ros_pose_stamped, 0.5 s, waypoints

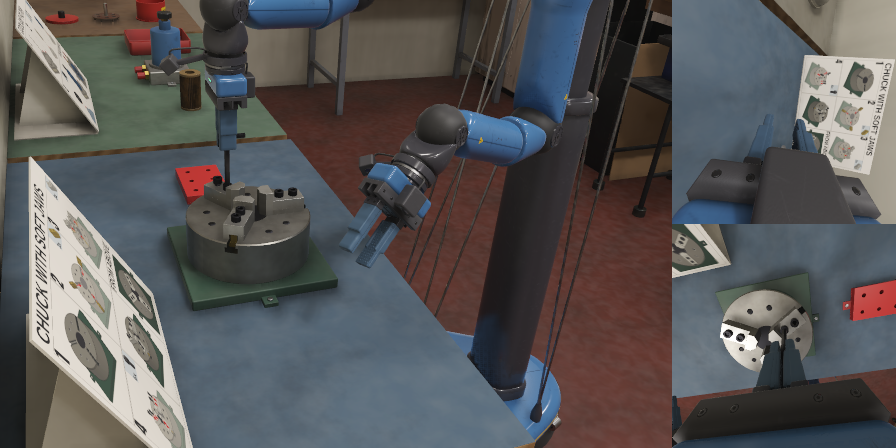R 619 145 217, 0 0 -100, 7 -100 0, 7. L 480 449 166, 66 39 -64, 70 -1 72, 30. Base. Camera 791 1251 685, -28 -83 -49, -96 29 6
right_pose: {position: {x: 0.6193, y: 0.1451, z: 0.2171}, orientation: {x: -0.999, y: -0.035, z: 0.001, w: 0.002}}
right_gripper: {position: 0.0075}
left_pose: {position: {x: 0.4803, y: 0.4492, z: 0.1656}, orientation: {x: 0.587, y: 0.690, z: 0.400, w: 0.141}}
left_gripper: {position: 0.0298}
base: {forward: 0.0000, left: 0.0000, turn_left: 0.000}

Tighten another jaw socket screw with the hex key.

right_pose: {position: {x: 0.6196, y: 0.1454, z: 0.2140}, orientation: {x: -0.997, y: 0.071, z: 0.001, w: 0.002}}
right_gripper: {position: 0.0001}
left_pose: {position: {x: 0.4801, y: 0.4494, z: 0.1655}, orientation: {x: 0.587, y: 0.690, z: 0.400, w: 0.141}}
base: {forward: 0.0000, left: 0.0002, turn_left: 0.000}
